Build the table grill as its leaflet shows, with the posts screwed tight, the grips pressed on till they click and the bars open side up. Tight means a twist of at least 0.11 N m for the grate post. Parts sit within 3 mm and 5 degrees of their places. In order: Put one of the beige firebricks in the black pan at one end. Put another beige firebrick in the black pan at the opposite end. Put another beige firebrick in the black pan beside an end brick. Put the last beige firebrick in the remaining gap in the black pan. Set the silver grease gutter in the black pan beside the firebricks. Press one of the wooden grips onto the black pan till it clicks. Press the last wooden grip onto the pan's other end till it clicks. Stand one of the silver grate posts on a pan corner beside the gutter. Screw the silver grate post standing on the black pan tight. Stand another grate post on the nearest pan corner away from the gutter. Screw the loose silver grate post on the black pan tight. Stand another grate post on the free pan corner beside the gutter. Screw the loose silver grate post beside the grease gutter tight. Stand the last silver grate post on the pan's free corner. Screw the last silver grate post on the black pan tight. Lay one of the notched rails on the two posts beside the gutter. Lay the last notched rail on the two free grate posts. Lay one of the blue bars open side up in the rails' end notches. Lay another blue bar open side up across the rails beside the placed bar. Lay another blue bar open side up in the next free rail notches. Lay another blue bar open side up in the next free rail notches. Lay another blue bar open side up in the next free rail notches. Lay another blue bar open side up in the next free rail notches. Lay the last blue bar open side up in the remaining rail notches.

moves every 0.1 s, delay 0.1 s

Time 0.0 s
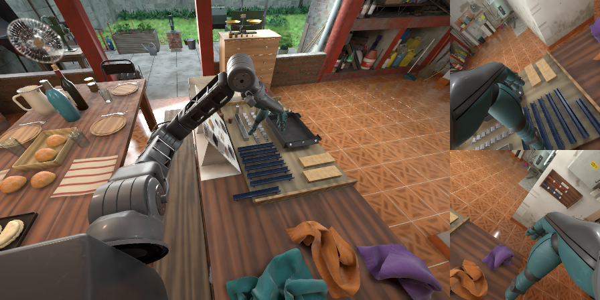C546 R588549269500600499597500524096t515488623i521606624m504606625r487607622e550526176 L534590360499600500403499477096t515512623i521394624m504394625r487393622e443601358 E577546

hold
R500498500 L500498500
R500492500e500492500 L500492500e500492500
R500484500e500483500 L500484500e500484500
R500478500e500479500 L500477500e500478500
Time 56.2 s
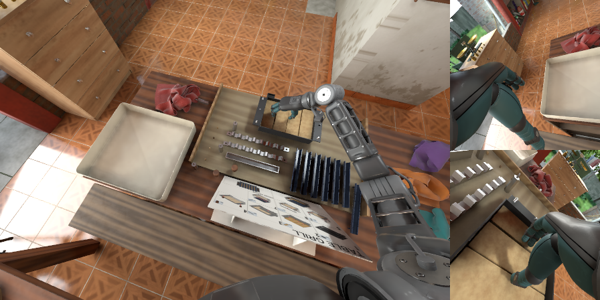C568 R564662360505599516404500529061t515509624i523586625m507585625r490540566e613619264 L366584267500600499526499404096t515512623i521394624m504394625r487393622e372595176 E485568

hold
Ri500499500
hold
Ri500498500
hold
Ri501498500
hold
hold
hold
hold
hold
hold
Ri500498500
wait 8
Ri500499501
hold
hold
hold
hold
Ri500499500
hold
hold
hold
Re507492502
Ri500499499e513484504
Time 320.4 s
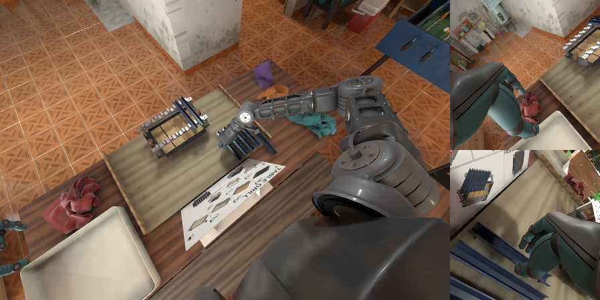C568 R501692335499598517422510438027t515525625i524567625m506568626r490540566e595597332 L388601234500600500548500412040t515491624i515416625m507457574r490460566e416605142 E450568

R501512499
R500507500
hold
R500500501
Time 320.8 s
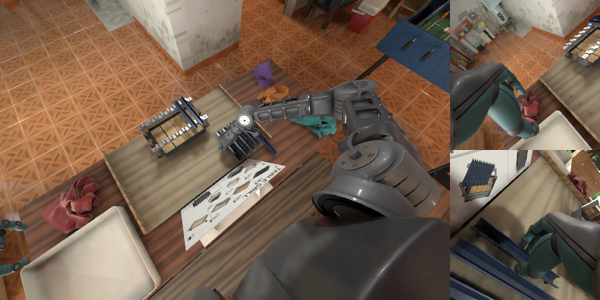C568 R501695335499598517422510438027t515526625i524567625m506568626r490540566e594599331 L388601234500600500548500412040t515491624i515416625m507457574r490460566e416605142 E450568

Rt500506500i500495500m500494500
hold
Rt500506500i500494500m500494500
Rt500504498i500497499m500497498
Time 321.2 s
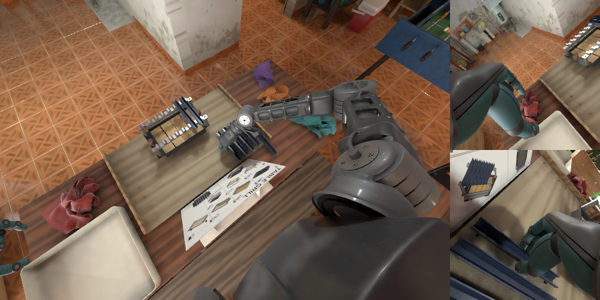C568 R501695335499598517422510438020t515529625i524564626m507564626r490540566e594599331 L388601234500600500548500412040t515491624i515416625m507457574r490460566e416605142 E450568

Rt501513496i499494498m499494497r500501498
Rt502521493i498491497m499491496r500500497
R500497500t502523493i498490497m499490496r500500497
R500485500i498489497m500489496r500500497
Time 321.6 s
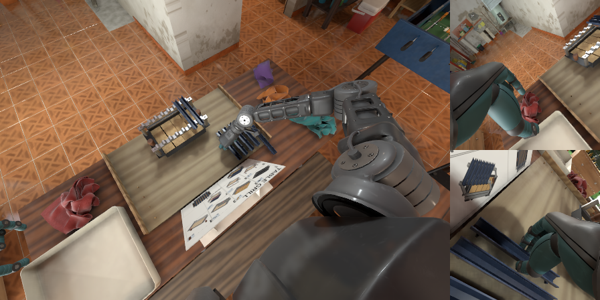C568 R501695335499598517422510438018t515531624i524564626m506564625r490540563e594599331 L388601234500600500548500412040t515491624i515416625m507457574r490460566e416605142 E450568

R499470500t502521493r500500497
R499460500i499488496m500489495r500500497
R500456500r500501497
R500455500
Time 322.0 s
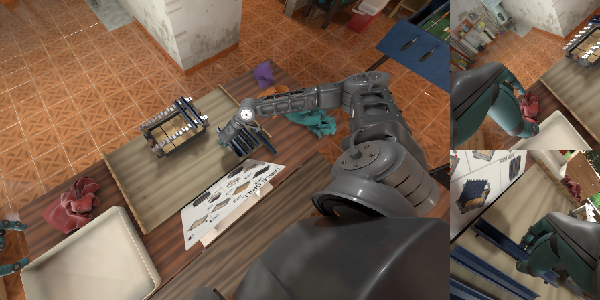C568 R501682335499598518422510438017t515531624i524564626m507564626r490540560e597592333 L388601234500600500548500412040t515491624i515416625m507457574r490460566e416605142 E450568

R499455500r500501498
R499455500
R499455500r500501498
R499456501
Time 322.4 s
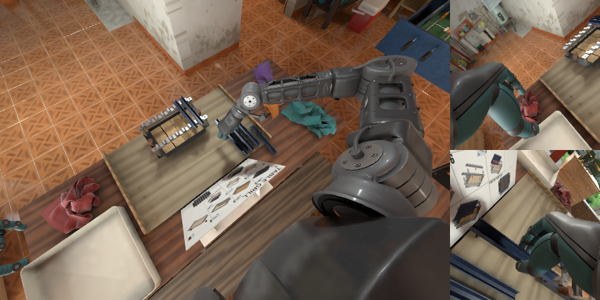C568 R501662335499598518422511438017t515531624i524563626m507564625r490542557e601582334 L388601234500600500548500412040t515491624i515416625m507457574r490460566e416605142 E450568

R495457502
R485461506
R474467510
R462478514
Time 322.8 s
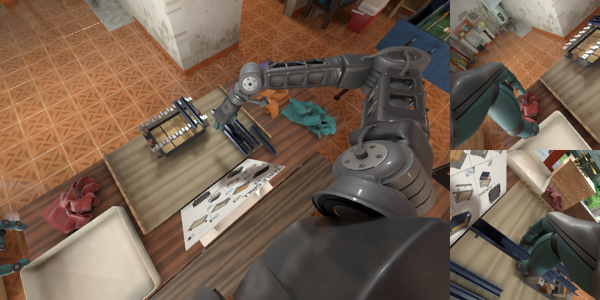C568 R497644337499598518422511438017t515531624i524563626m507564625r490542556e602577334 L388601234500600500548500412040t515491624i515416625m507457574r490460566e416605142 E450568

R454489518e456536512
R450497519e449534510
R450499520500500500500e447527508
R451500519
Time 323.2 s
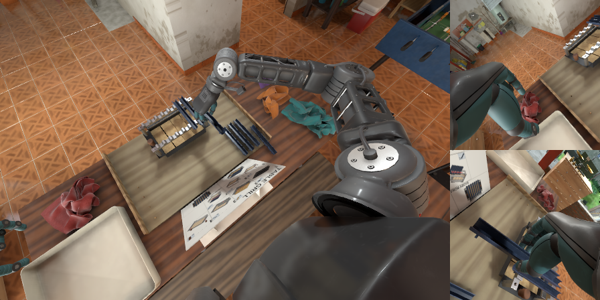C568 R477640345499599517423510438017t515531624i524563626m507564625r490542556e584591338 L388601234500600500548500412040t515491624i515416625m507457574r490460566e416605142 E450568

R451500519
R451500519
R451503519
R456511518
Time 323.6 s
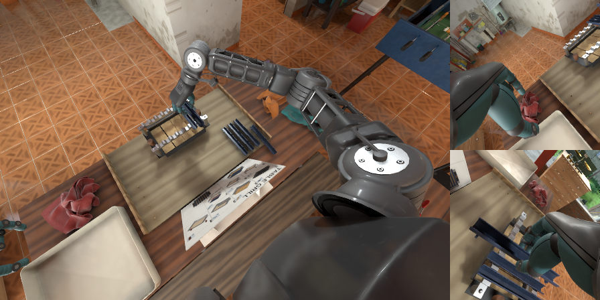C568 R455640353500599517423510437017t515531624i524563626m507564625r490542556e560598340 L388601234500600500548500412040t515491624i515416625m507457574r490460566e416605142 E450568

R463520515
R476530510
R486535506
R495535503
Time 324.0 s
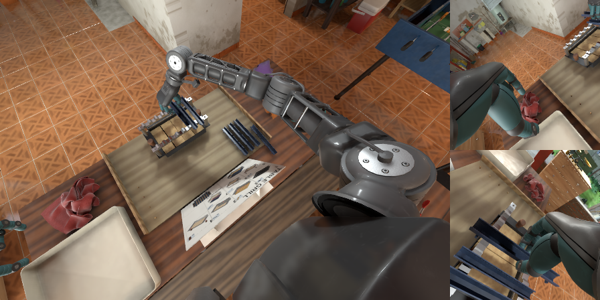C568 R441650358500599517423511437017t515531624i524563626m507564625r490542556e541600336 L388601234500600500548500412040t515491624i515416625m507457574r490460566e416605142 E450568

R499529501t503521492r500501500
R501516501
R501505501
hold
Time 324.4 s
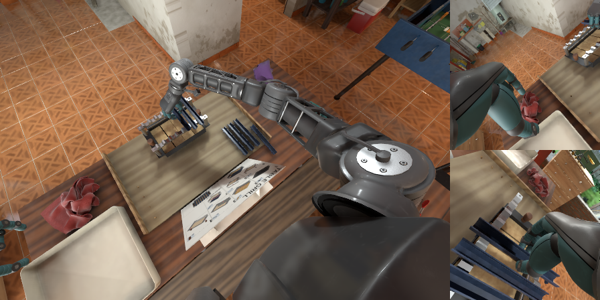C568 R440660359499598517423511438017t515531624i524563625m507563625r490543556e539604333 L388601234500600500548500412040t515491624i515416625m507457574r490460566e416605142 E450568

hold
R500501500498501502500
R500502501497501504500
R501506501
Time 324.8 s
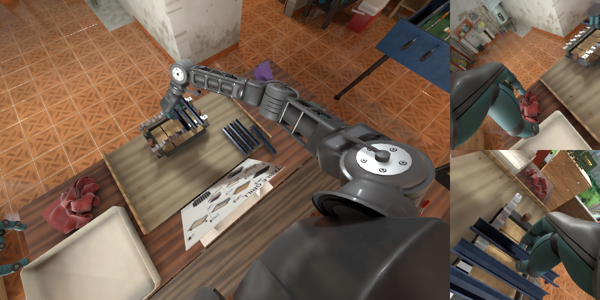C568 R440661359497599515422507438017t515531624i524563625m507563625r490543556e539605333 L388601234500600500548500412040t515491624i515416625m507457574r490460566e416605142 E450568

R501509500
R500510499
R499510500t502516495i498491497m499492497
R499506500t501505499i499497499m500497499
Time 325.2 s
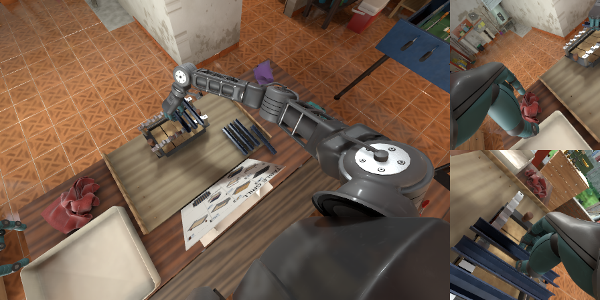C568 R440665359496599515422506438018t515531624i524563626m507563625r490543556e539606332 L388601234500600500548500412040t515491624i515416625m507457574r490460566e416605142 E450568

R498502499t500499500i500501500m500501500
R499500499t500497500i500503500m500503500
Rt500497500i500503500m500503500e501497502
hold
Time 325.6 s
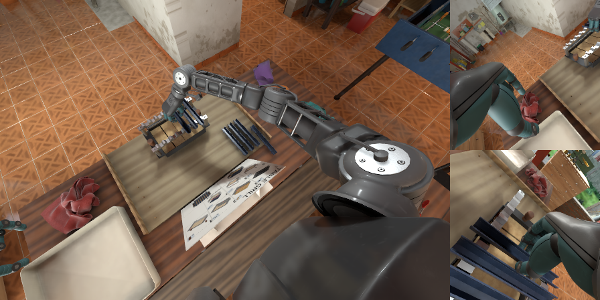C568 R440665358496599515422506438022t515528624i524566626m507566626r490543556e538606332 L388601234500600500548500412040t515491624i515416625m507457574r490460566e416605142 E450568

hold
Rt500498500
Re499503497
Rt500497500e498509493
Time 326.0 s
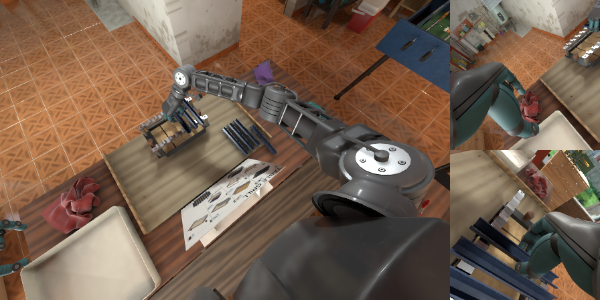C568 R440665358496599515422506438024t515528624i524567626m507567626r490543556e539606332 L388601234500600500548500412040t515491624i515416625m507457574r490460566e416605142 E450568

Re497512491
Re496513490
Re495513490
Re495511490
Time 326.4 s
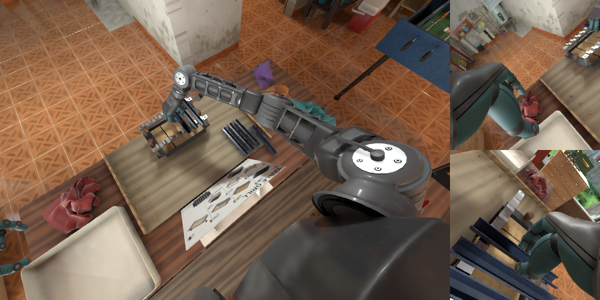C568 R439666358496599515422506438024t515527624i524567626m507567626r490543556e537610329 L388601234500600500548500412040t515491624i515416625m507457574r490460566e416605141 E450568

R501500500500500500500t500497501
hold
Rt501497501
Rt501496500
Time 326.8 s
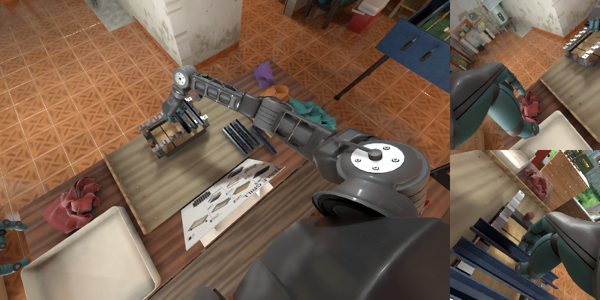C568 R440666358496599515422506438025t515527624i524567626m507567626r490543556e536613326 L388601234500600500548500412040t515491624i515416625m507457574r490460566e416605141 E450568

hold
R501499500
R501487500
R502473500t501496501i500501500m500501500
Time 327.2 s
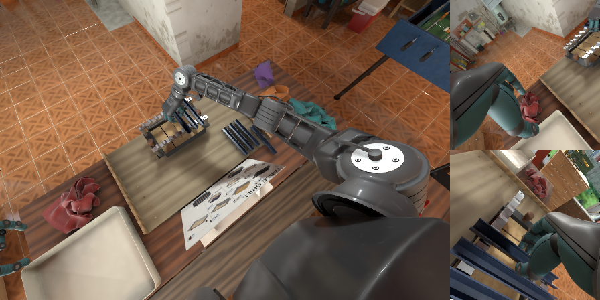C568 R440665358496599515422506438026t515526624i524567626m507567626r490543556e536613326 L388601234500600500548500412040t515491624i515416625m507457574r490460566e416605141 E450568

R511467498t501498501r500499501
R523470494t500501500r500498505
R537483491500500499500t499503500r500499505
R546494489t499502500r500499505
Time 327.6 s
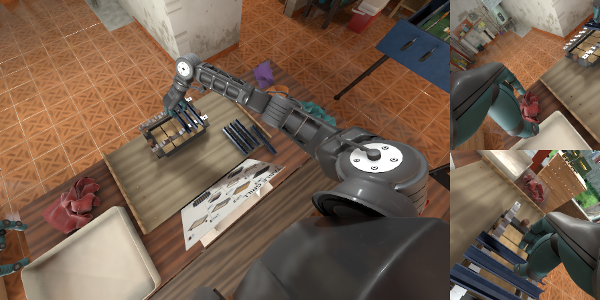C568 R447652356496599515422506438029t516524624i524568626m507568626r490542559e543612329 L388601234500600500548500412040t515491624i515416625m507457574r490460566e416605141 E450568

R551500487500500499500r500499505
R552501487r500499504
R551501487500499499500r500499503
R551500487
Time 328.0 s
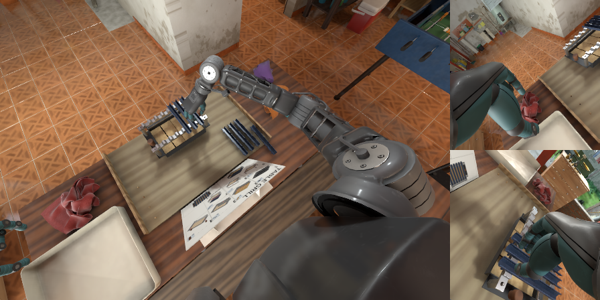C568 R472652351497599516422508438027t515525624i524568626m507568626r490540565e572614330 L388601234500600500548500412040t515491624i515416625m507457574r490460566e416605141 E450568

R551500488500500499500
R551501488
R550501488500500499500
R549501489
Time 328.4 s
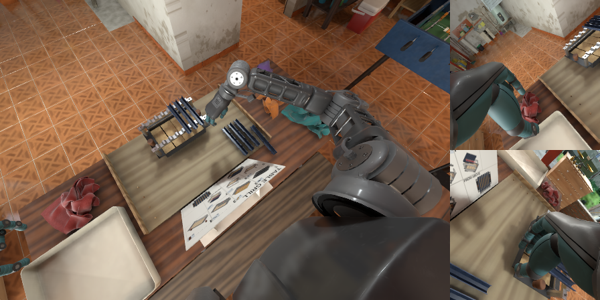C568 R492652346498599517422509438027t515525624i524568626m507568626r490540566e591608328 L388601234500600500548500412040t515491624i515416625m507457574r490460566e416605141 E450568

R542508490500499499500e540464493
R533519491500499498500e528474493
R520530494e513494493
R508537497
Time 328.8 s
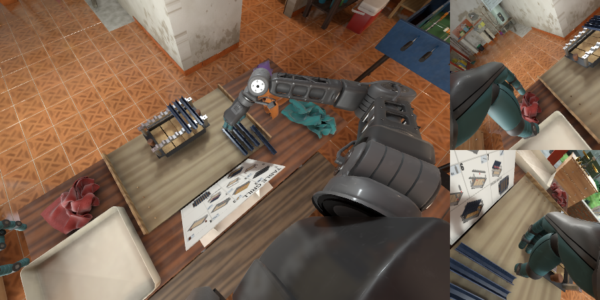C568 R509659342499598517423511438027t515525624i524568626m507568626r490540566e609594324 L388601234500600500548500412040t515491624i515416625m507457574r490460566e416605141 E450568

R502540500
R500540500
R501540500
R500539500
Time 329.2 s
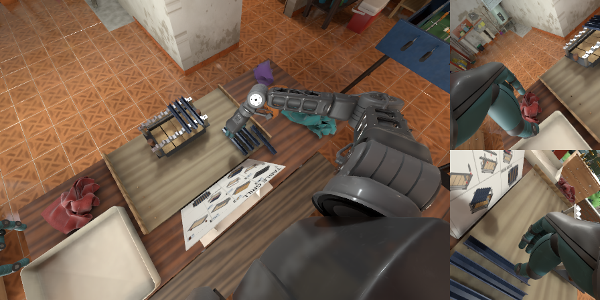C568 R510676342500599517423510438027t515525624i524568626m507568626r490540566e607603321 L388601234500600500548500412040t515491624i515416625m507457574r490460566e416605142 E450568

R500535500
R500529500
R500518499
R500506500
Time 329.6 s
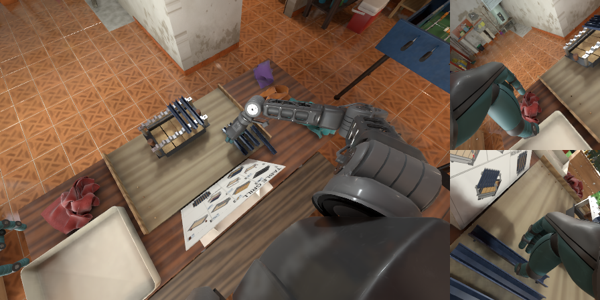C568 R510688342500599517423510437027t515525624i524568626m507568626r490540566e604610318 L388601234500600500548500412040t515491624i515416625m507457574r490460566e416605142 E450568

hold
hold
R500507500
R500513500
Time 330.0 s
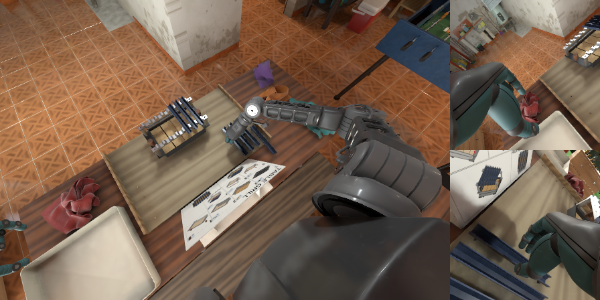C568 R510690342500599517423511438027t515525624i524568626m507568626r490540566e603611317 L388601234500600500548500412040t515491624i515416625m507457574r490460566e416605142 E450568

R499514500
R500512500
R500507500
hold
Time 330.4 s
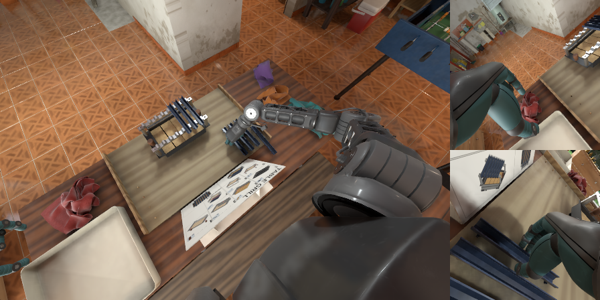C568 R510695342500599517423510438027t515526624i524568626m507568626r490540566e602614316 L388601234500600500548500412040t515491624i515416625m507457574r490460566e416605142 E450568

hold
Rt500505500i500494500m499494500
hold
Rt500505500i500494500m500494500
Rt500504499i499497499m500498499
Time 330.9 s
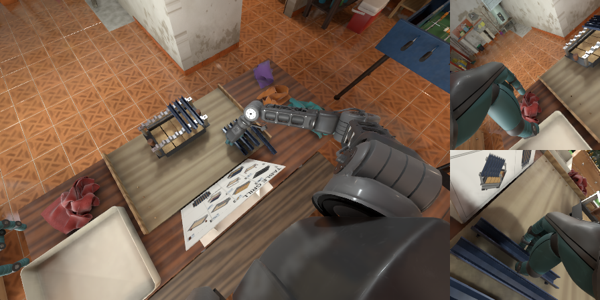C568 R509695342500599517423511438020t515528625i524564626m506564626r490540566e602614316 L388601234500600500548500412040t515491624i515416625m507457574r490460566e416605142 E450568

Rt501512496i499494498m500494497r500501498
Rt502520493i498491496m499491495r500500497
R500497500t502522492i498489496m499490495r500500497
R500485500t502521493m500490496r500500497
R500470501r500500497
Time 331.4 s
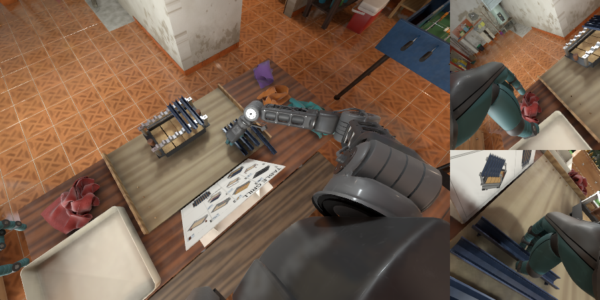C568 R510695342500599517423511438018t515530624i524563625m506563625r490540563e602614316 L388601234500600500548500412040t515491624i515416625m507457574r490460566e416605142 E450568

R500460501r500500497
R500456500r500500497
R500455500
R500456500r500501498
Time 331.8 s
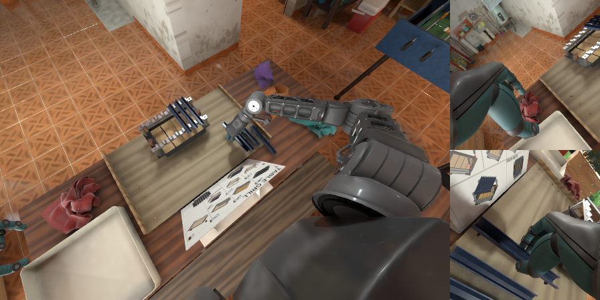C568 R510679342499598518423511438018t515530624i524563625m507563625r490540559e606605320 L388601234500600500548500412040t515491624i515416625m507457574r490460566e416605142 E450568

R499456500
R499455500
R498456501m499489496r500501499
R495457502
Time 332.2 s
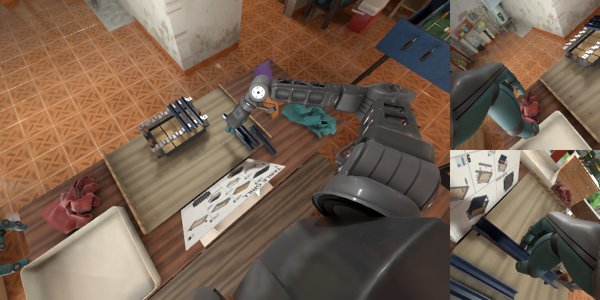C568 R510657342500598517423511438018t515530624i524563625m507563625r490541557e610591325 L388601234500600500548500412040t515491624i515416625m507457574r490460566e416605142 E450568

R486462503
R477467504r500501499e484510509
R469478506500501501500e471536505
R464490505e462542505
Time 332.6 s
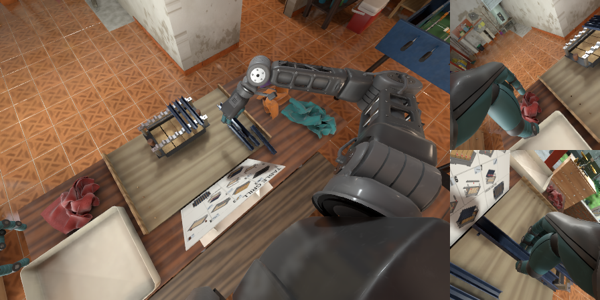C568 R502642343499598518422511438018t515530624i524563625m507563626r490543556e603595328 L388601234500600500548500412040t515491624i515416625m507457574r490460566e416605141 E450568

R460496506e456535507
R455497508
R449498508500500500500
R447498508
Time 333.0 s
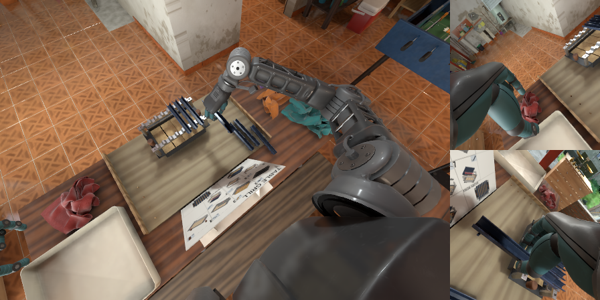C568 R486640346499599517422510438018t515530624i524563625m507563626r490543556e587606330 L388601234500600500548500412040t515491624i515416625m507457574r490460566e416605142 E450568

R447498508
R448499508
R448500508
R447500509
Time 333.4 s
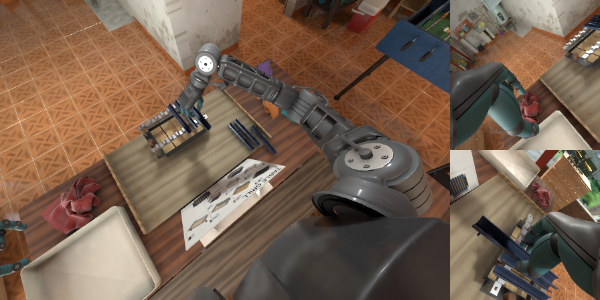C568 R463640349500599517422510438018t515530624i524563625m507563626r490543556e562611332 L388601234500600500548500412040t515491624i515416625m507457574r490460566e416605142 E450568

R449502509
R454511508
R462521506
R475530504
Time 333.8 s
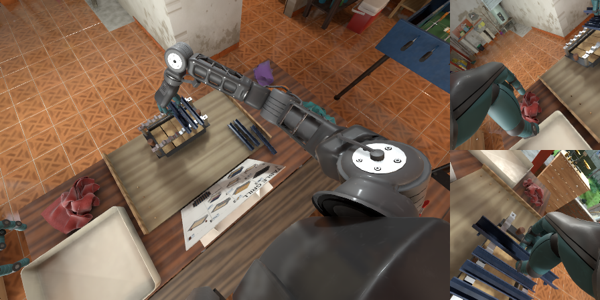C568 R441642352500599517422510438018t515530624i524563625m507563626r490543556e539608331 L388601234500600500548500412040t515491624i515416625m507457574r490460566e416605142 E450568

R487535503
R496535502
R500528500
R501514500
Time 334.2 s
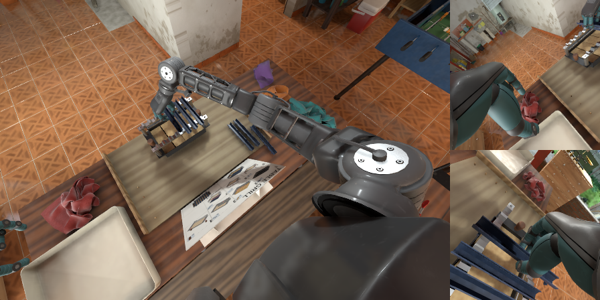C568 R433656353500599517422511438018t515530624i524563625m507563626r490543556e531610326 L388601234500600500548500412040t515491624i515416625m507457574r490460566e416605142 E450568

R500504501
hold
hold
R500500499501498503500
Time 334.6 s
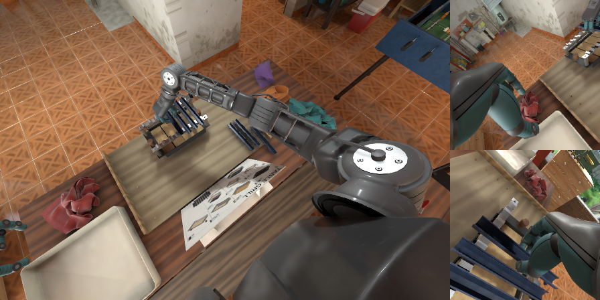C568 R434660353499598517422510438018t515530624i524563625m507563626r490543556e531611326 L388601234500600500548500412040t515491624i515416625m507457574r490460566e416605141 E450568

R500502499502497505500
R501507499
R500509500
R500510500
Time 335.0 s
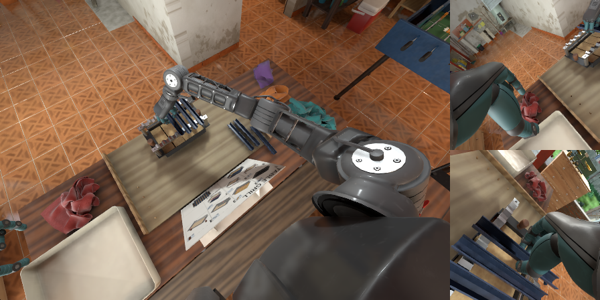C568 R433662353494598519423508436018t515530624i524563625m507563626r490543556e533613325 L388601234500600500548500412040t515491624i515416625m507457574r490460566e416605142 E450568

R500510500t500516495i499492498m499492496
R499506499t500505499i500497500m500497499
R498502499t500499500i500501500m500501500
Rt500497500i500503500m500503500
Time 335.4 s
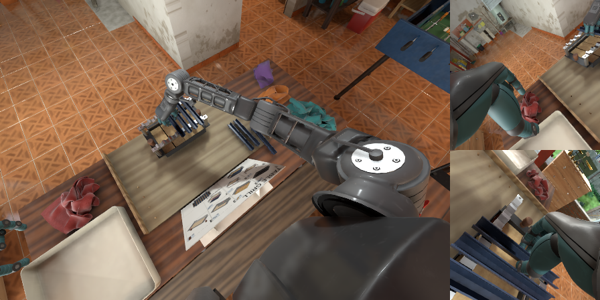C568 R433665353495598519423508436018t515530624i524564626m506564626r490543556e533613324 L388601234500600500548500412040t515491624i515416625m507457574r490460566e416605142 E450568

hold
Rt500498500
hold
R500497500
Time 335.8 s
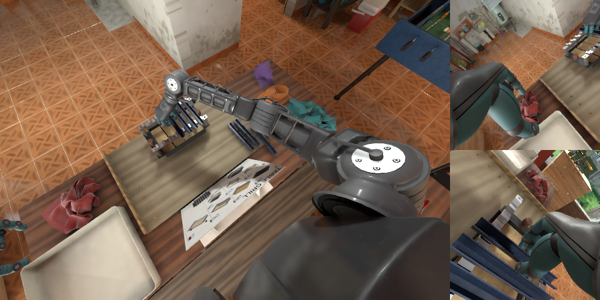C568 R433665353494598519423508436023t515528624i524567626m506566626r490543556e532613324 L388601234500600500548500412040t515491624i515416625m507457574r490460566e416605142 E450568

R501485500t500498500
R503472500t500498500
R514468499m500502500r500499502
R528472498i500501500r500499505
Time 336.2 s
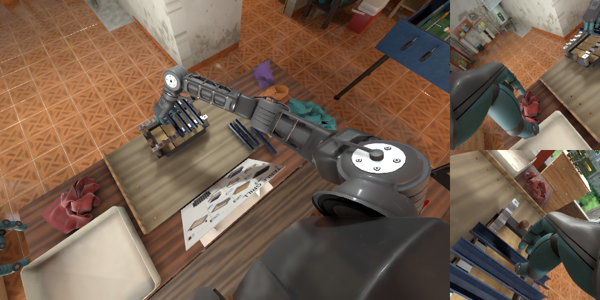C568 R434657353494598519423508436026t515526624i524567626m506567626r490543556e536612327 L388601234500600500548500412040t515491624i515416625m507457574r490460566e416605141 E450568

R542485498501500500500m500501500r500499505
R549496498r500499506
R553501496500500500500r500499505
R553501497501500500500r500499504
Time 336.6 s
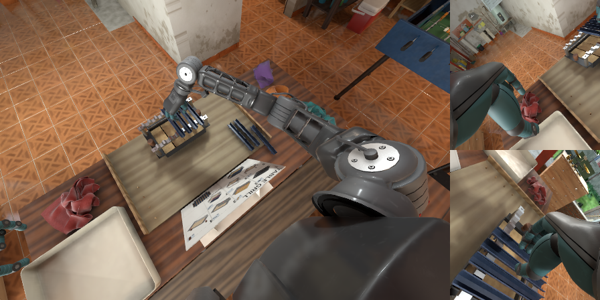C568 R450651352494598520423508436027t515526624i524568626m506568626r490541562e551614329 L388601234500600500548500412040t515491624i515416625m507457574r490460566e416605141 E450568

R553500497
R553500497501500500500
R553501497e558482498
R554502497501501500500e557475496
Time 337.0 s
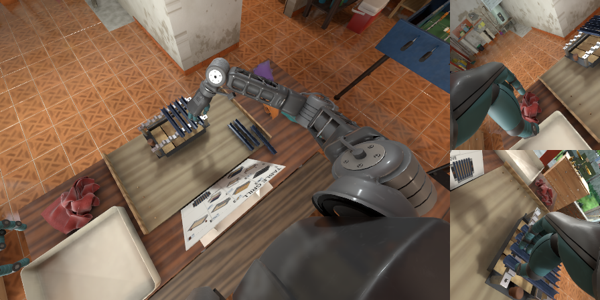C568 R473651351493597522423509437027t515526624i524568626m506568626r490540565e576613329 L388601234500600500548500412040t515491624i515416625m507457574r490460566e416605141 E450568

R554501498
R551500497500500500500e552457496
R541500498501500500500e541455498
R531500498e528463497
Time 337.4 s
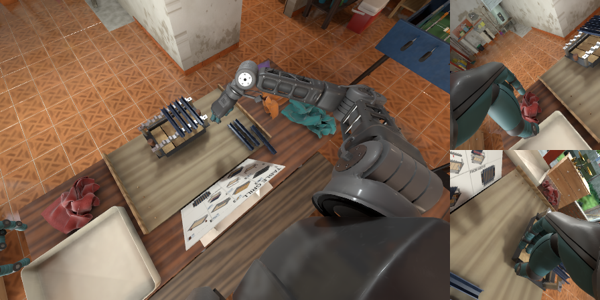C568 R499651350493597524422510438027t515526624i524568626m506568626r490540566e605593328 L388601234500600500548500412040t515491624i515416625m507457574r490460566e416605141 E450568

R525501497500499500500e521480492
R526502497e520501483
R530511497500500500500e521520473
R531522498
